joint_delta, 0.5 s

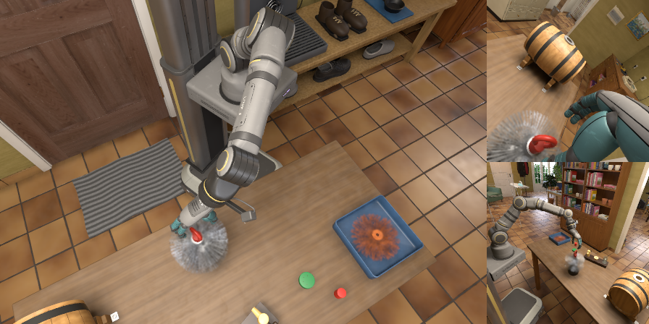R joints 23 37 -44 78 -9 55 66, 305 -471 266, 0 -1 -100, -48 -88 1, 60, tips 13 3 105, 18 76 105, 3 76 105. Torso joints 529. Base. Camera 517 -578 956, -30 38 -87, 79 61 0

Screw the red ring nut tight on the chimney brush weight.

R389390492551438532477501t499500500i500500500m500500500 B500500500
